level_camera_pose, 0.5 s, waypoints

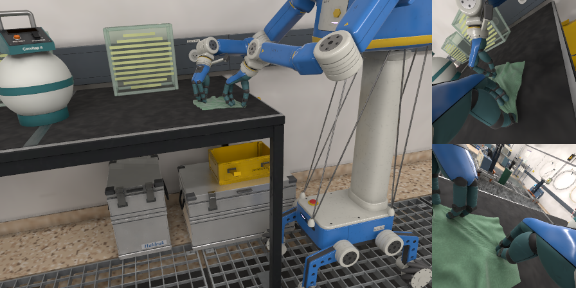R -68 329 1297, 8 99 -5, -52 0 -85, 0, tips 15 44 123, 21 50 125, 5 45 123. L 63 327 1218, 1 100 5, 85 2 -52, 30, tips 15 -24 125, 21 -69 125, 4 -69 125. Base. Camera 1172, -2 37 93, 100 6 0
R483582574508599495448500415000t500500500i500500500m500500500 L516582554501600505585502448030t500500500i500500500m500500500 B500500500

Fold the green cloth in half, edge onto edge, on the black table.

R483583575509599495448500415000t504523489i498482492m500496498 L517582554501600506585502448032t500502501 B500501500
